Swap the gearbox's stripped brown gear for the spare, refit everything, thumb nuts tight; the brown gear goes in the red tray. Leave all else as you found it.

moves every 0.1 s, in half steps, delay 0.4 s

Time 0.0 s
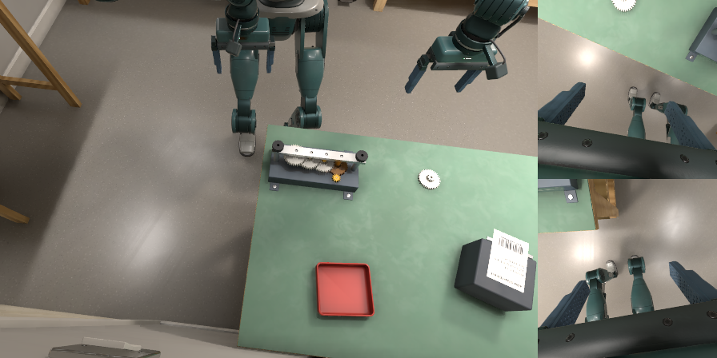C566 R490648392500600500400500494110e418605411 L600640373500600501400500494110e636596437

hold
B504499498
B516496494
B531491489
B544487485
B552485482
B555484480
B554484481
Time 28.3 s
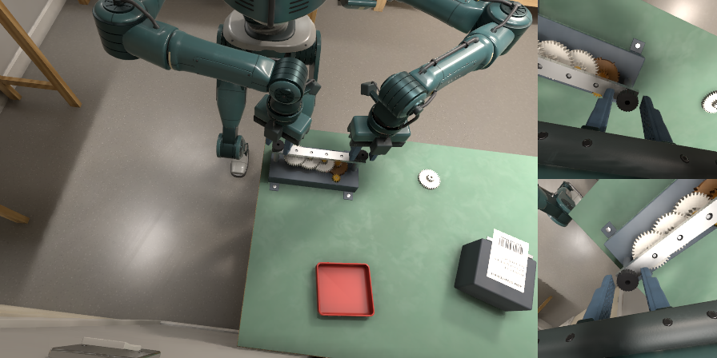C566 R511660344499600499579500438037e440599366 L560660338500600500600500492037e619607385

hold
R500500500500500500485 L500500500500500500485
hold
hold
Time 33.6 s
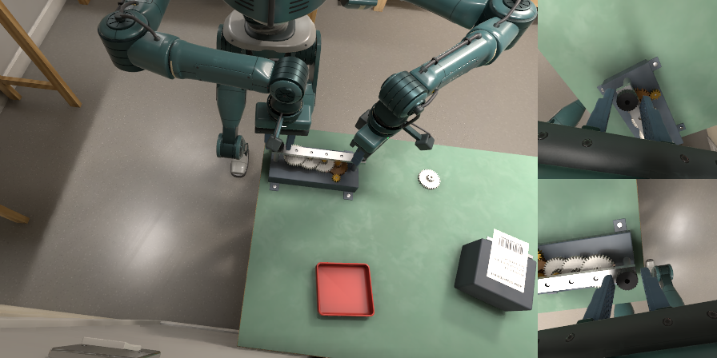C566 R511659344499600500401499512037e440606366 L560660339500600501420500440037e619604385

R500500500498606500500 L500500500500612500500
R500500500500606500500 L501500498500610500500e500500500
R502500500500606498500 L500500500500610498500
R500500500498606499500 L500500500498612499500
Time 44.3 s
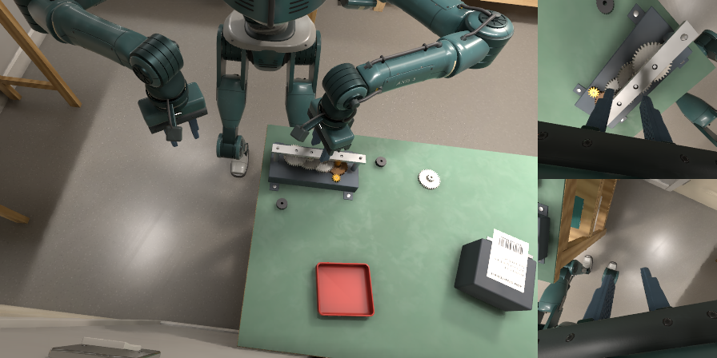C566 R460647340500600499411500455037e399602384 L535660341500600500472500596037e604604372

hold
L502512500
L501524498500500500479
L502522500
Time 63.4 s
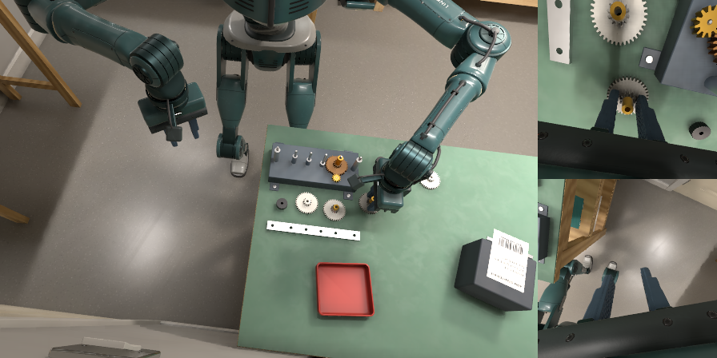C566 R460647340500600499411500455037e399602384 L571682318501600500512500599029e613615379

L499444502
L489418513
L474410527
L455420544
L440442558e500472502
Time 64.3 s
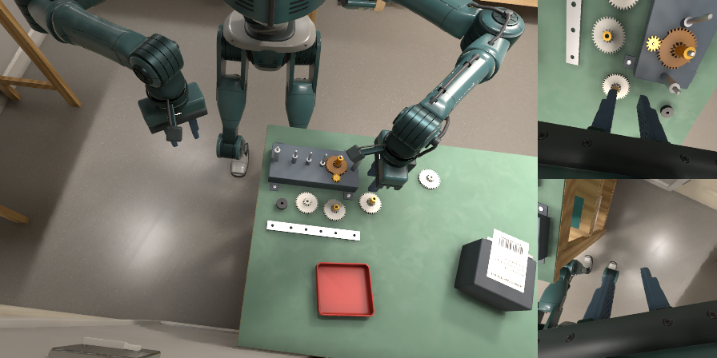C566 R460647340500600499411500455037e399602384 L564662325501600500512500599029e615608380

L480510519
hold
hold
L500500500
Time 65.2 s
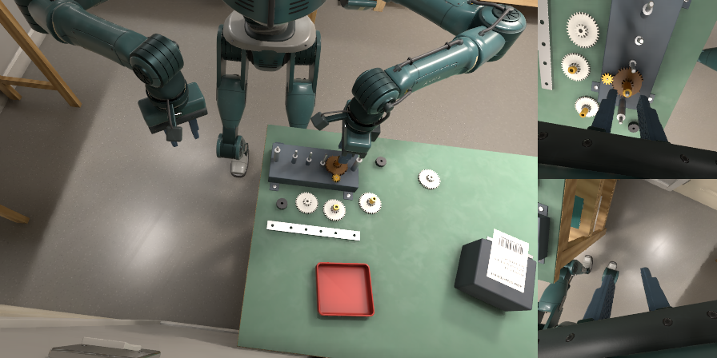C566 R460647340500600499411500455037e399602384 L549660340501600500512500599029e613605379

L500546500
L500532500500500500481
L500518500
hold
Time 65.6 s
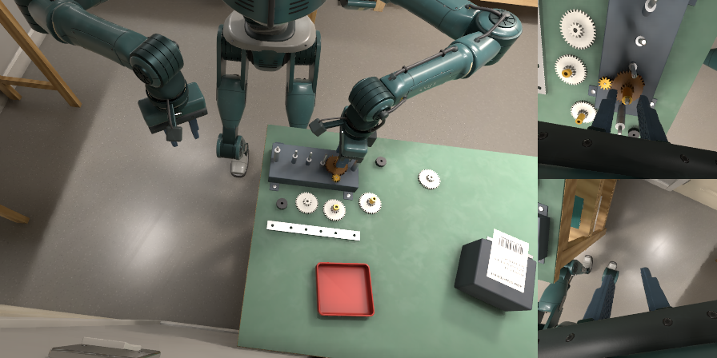C566 R460647340500600499411500455037e399602384 L549667340501600500512500599029e613607379

L500502500
hold
hold
L500500500500500500495
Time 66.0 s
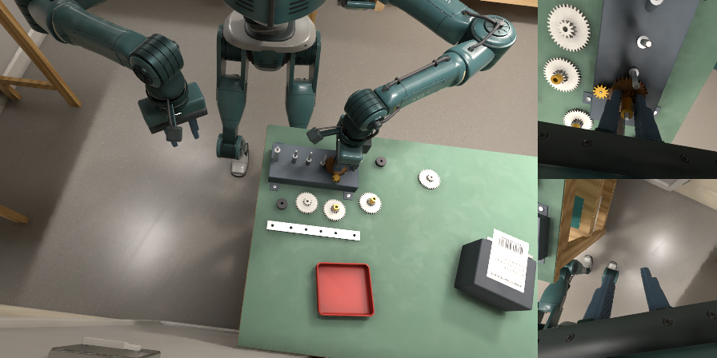C566 R460647340500600499411500455037e399602384 L549673340501600500512500599016e613611378

L500500500500500500504
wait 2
L500486500
L500472500
L500458500
L500452500e503472503
L500450500
L500448500
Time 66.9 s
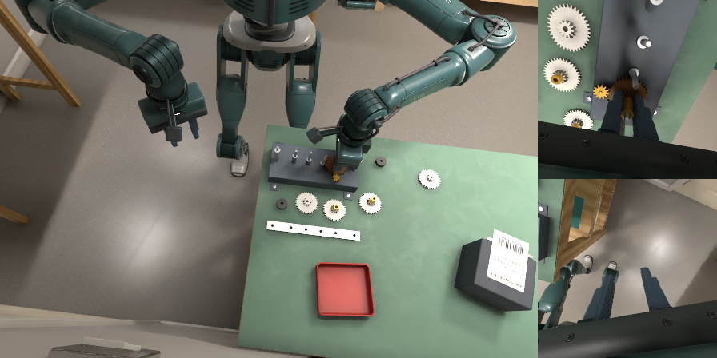C566 R460647340500600499411500455037e399602384 L549672340501600500512500599015e613611378

L500444500
L500444500
L500466502
L500488500
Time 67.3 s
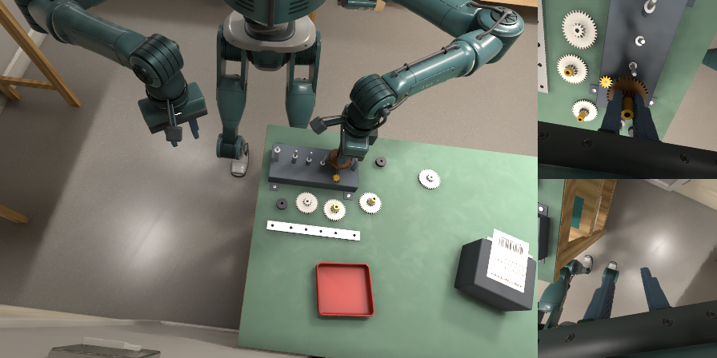C566 R460647340500600499411500455037e399602384 L549662340501600500512500599015e613606379

hold
hold
hold
B499500493
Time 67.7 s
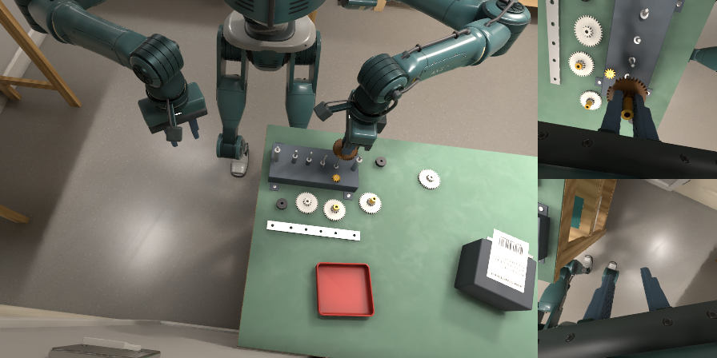C566 R460647340500600499411500455037e399602384 L549652340501600500512500599015e613602379

B499500481
B499501467
B499501454
B499501443
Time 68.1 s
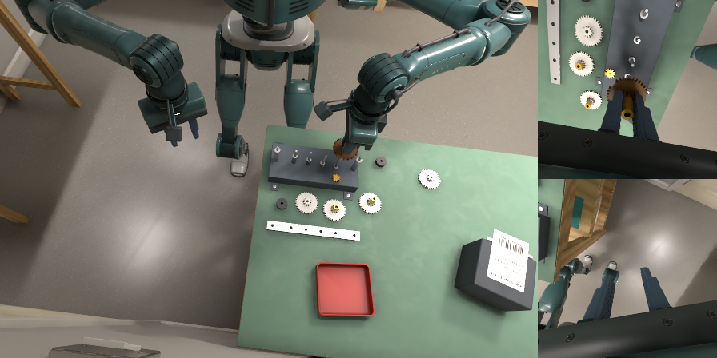C566 R460647340500600499411500455037e399602384 L549652340501600500512500599015e613602379

B499501435
B499501429
B499501425
B498501423
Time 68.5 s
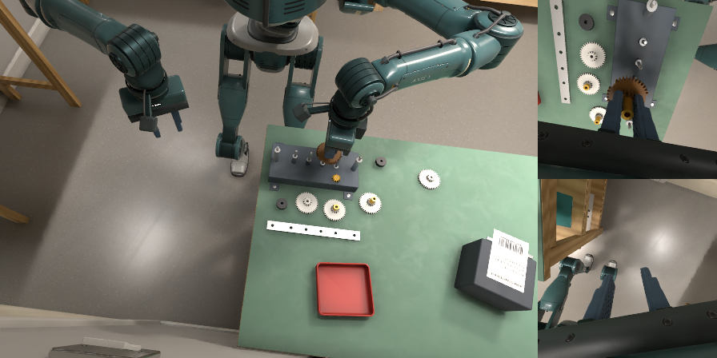C566 R448647346500600499406500465037e394602394 L537652336501600500522500597015e606602370

B498501424
B499501429
B499501436
B499501446
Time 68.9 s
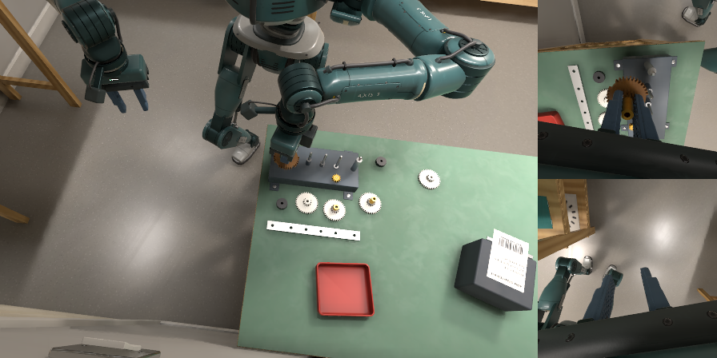C566 R427647362500600499401500486037e384602419 L512652333501600500543500590015e587602352

B499501456
L500500502500500502500 B499501469
B500500482
L502500500
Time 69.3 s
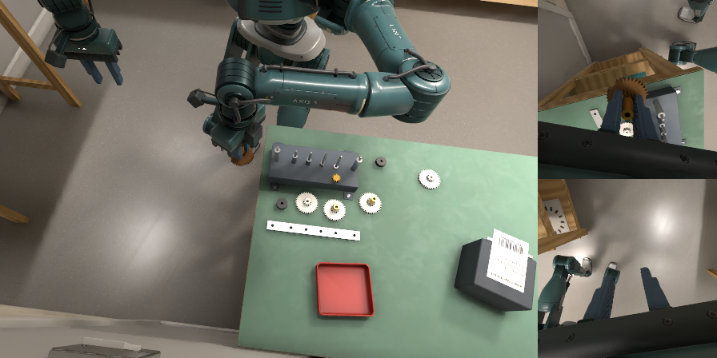C566 R411647380500600499400500506037e380602446 L488652335501600500560500580015e565602338

hold
hold
hold
hold
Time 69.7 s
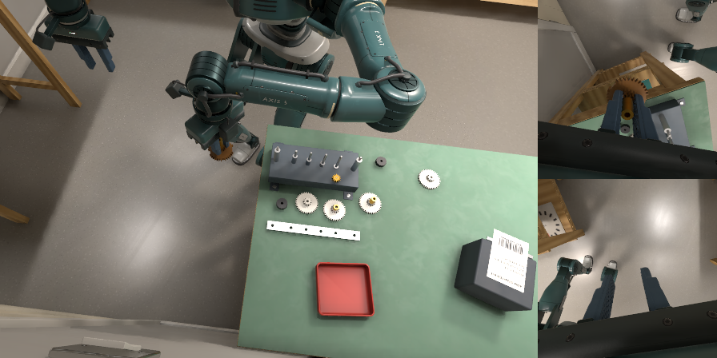C566 R405647389500600499401500514037e381602459 L478652338500600500566500575015e553602333

L513504487500496500500
L530508470500492500500
L550514451500488500500
L563520436500486500500
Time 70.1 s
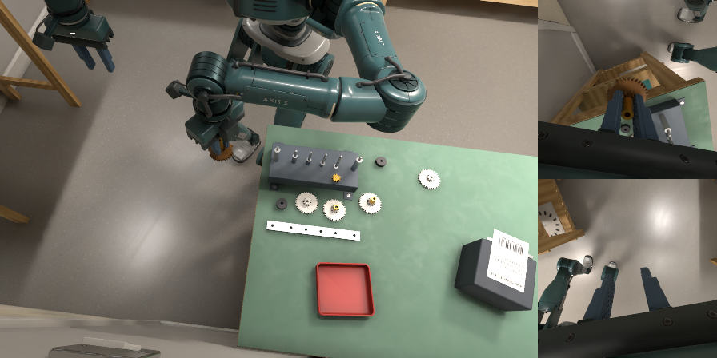C566 R405647388500600499401500514037e381602459 L479652337500600500566500575015e553602333

L571522427500482500500
L574522423500480500500
L576520422500482498500e553508516
L576520422500482498500e545502516
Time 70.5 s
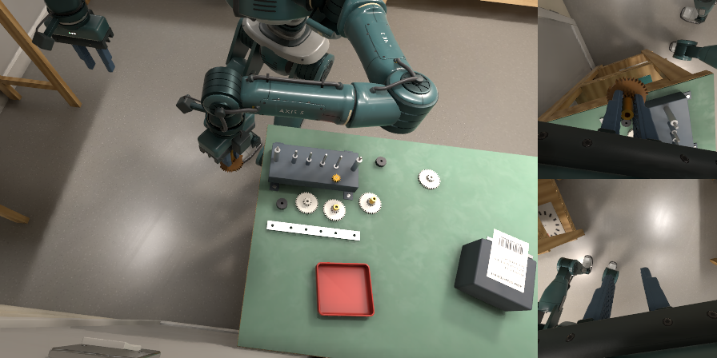C566 R405647388500600499401500514037e381602459 L486654330500600500561500579015e559604334

L576522424498480500500
L576522422498480500500
L576520422500482500500
L576520422500482498500
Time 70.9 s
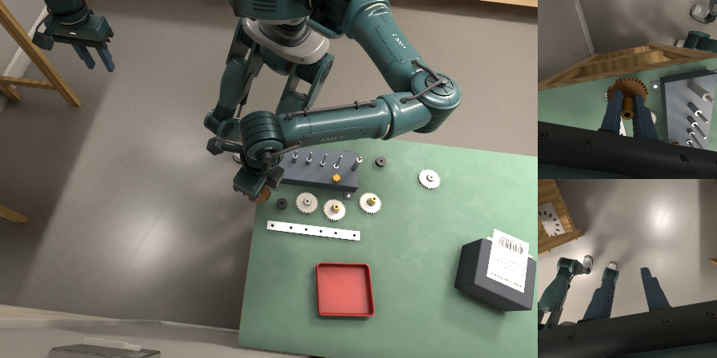C566 R405647388500600499401500514037e381602459 L502659313500600501550499587015e572607336

L574520424498482499500
L576522424498480500500
L576522422500480500500e496502501
L574522423500482500500e486502493
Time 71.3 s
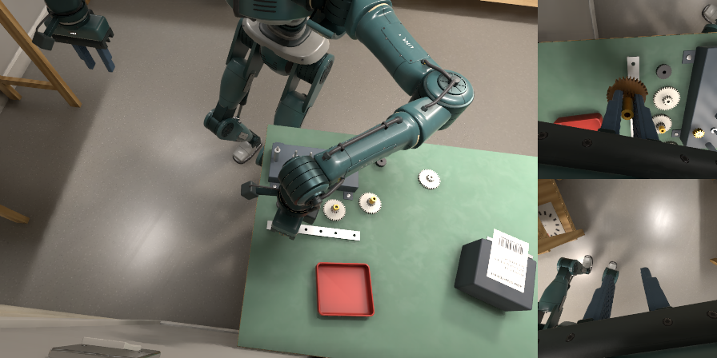C566 R405647388500600499401500514037e381602459 L518664297500600501537499593015e579609339

L570520425498482499500e479506489
L566520433498482499500e472508488
L551516447498488500500e470508487
L533510465500492500500e472506488
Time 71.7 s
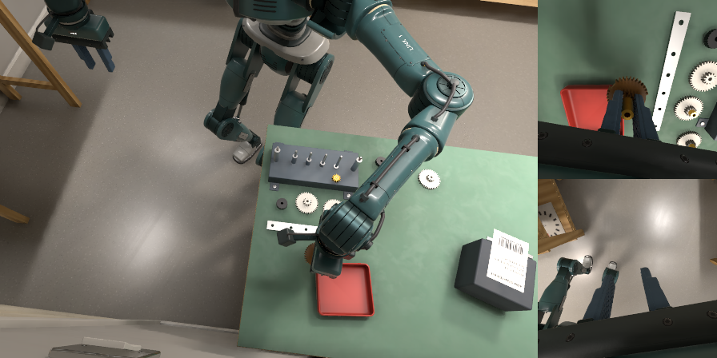C566 R406647388499600499401500514037e381602459 L534668280500600501524499597015e580610340

L514504482e482504494
Le493500498
L500500500
hold
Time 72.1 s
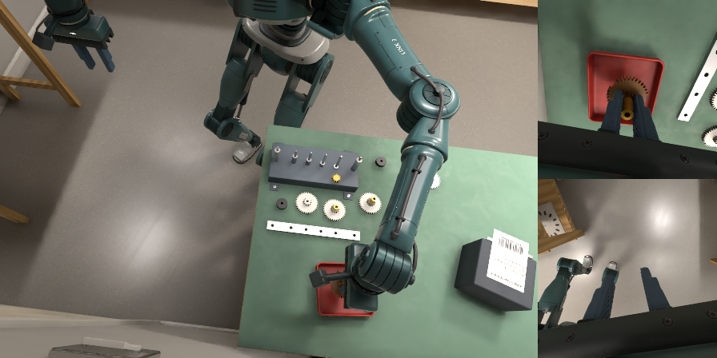C566 R405647388499600499401500514037e381602459 L547672267500600500513500599015e574612337

L500502500
L498514500
L498528500
L498538500
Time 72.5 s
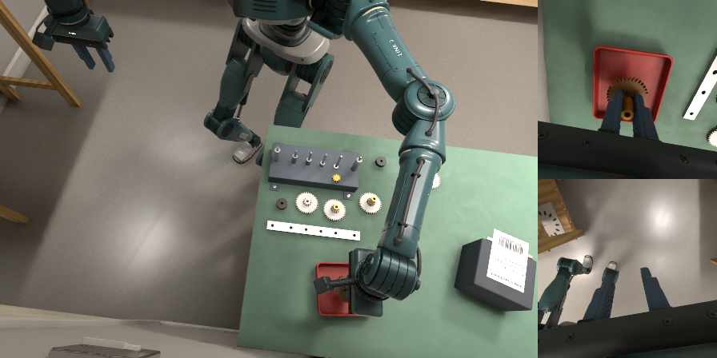C566 R405647388500600499401500514037e381602459 L548673266500600500512500599015e572612337

L498538500
L498528500
L500518500
hold
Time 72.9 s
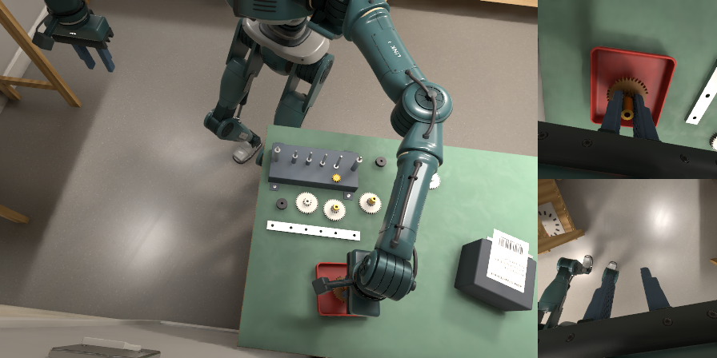C566 R405647388500600499401500514037e381602459 L548677266500600500512500599015e572613337

L500508502500500500514
hold
L500510500
hold
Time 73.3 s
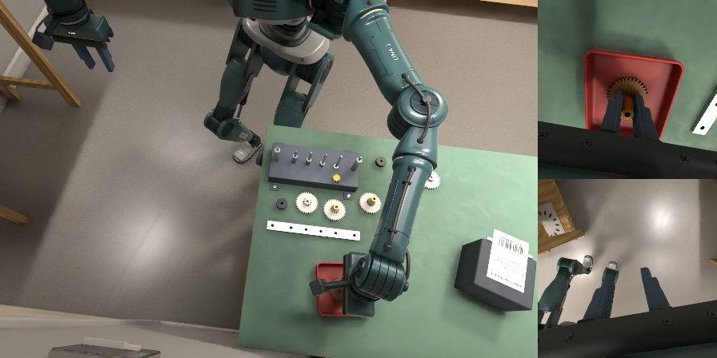C566 R405647388500600499401500514037e381602459 L547681266500600500512500599015e571616336

hold
hold
L501506504
L500504508
